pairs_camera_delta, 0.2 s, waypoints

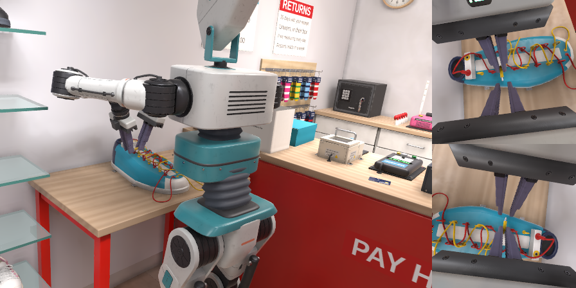R -336 12 1560, -38 91 16, -72 -40 57, 7. L -374 21 1516, 3 81 59, 72 40 -58, 20. Base. Camera 1357, 10 -96 -26

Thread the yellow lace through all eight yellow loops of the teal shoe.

R: position x=+27 y=-11 z=+41 rotation rx=-0.4 ry=+0.0 rz=+0.1 grip=-7 | L: position x=+15 y=-13 z=+29 rotation rx=-0.4 ry=-0.1 rz=+0.3 | base forward=+0 left=+0 turn_left=+0.0
